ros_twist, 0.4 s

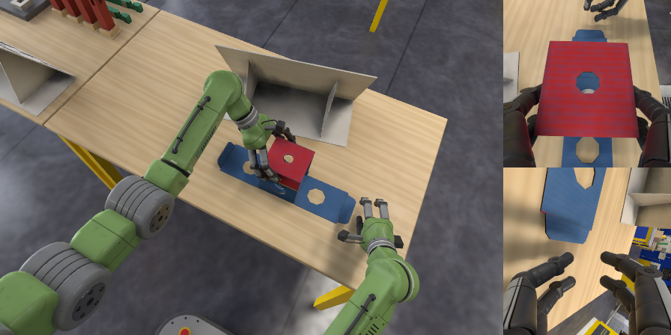R 651 -246 50, 76 21 -62, 57 26 78, 34, tips 19 -25 147, 18 25 147, -18 25 147, -18 -24 147. L 658 21 106, 0 -60 -80, -100 -1 0, 98, tips 18 58 148, 18 -56 147, -18 -55 147, -18 58 146. Base. Camera 254 -95 851, 42 20 -89, 45 -89 1

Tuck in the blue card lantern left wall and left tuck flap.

right_twist: {linear: {x: 0.000, y: -0.002, z: 0.000}, angular: {x: 0.00, y: 0.00, z: 0.00}}
right_gripper: {position: 0.034}
right_thumb: {thumb_x: 0.000, thumb_y: 0.000, thumb_z: 0.000}
right_index: {index_x: 0.000, index_y: 0.000, index_z: 0.000}
right_middle: {middle_x: 0.000, middle_y: 0.000, middle_z: 0.000}
right_ring: {ring_x: 0.000, ring_y: 0.000, ring_z: 0.000}
left_twist: {linear: {x: 0.002, y: -0.001, z: 0.032}, angular: {x: 0.00, y: 0.00, z: 0.00}}
left_gripper: {position: 0.083}
left_thumb: {thumb_x: 0.000, thumb_y: 0.000, thumb_z: 0.000}
left_index: {index_x: 0.000, index_y: -0.005, index_z: -0.002}
left_middle: {middle_x: 0.000, middle_y: -0.003, middle_z: -0.002}
left_ring: {ring_x: 0.000, ring_y: 0.000, ring_z: 0.000}
cmd_vel: {linear: {x: 0.000, y: 0.000}, angular: {z: 0.000}}
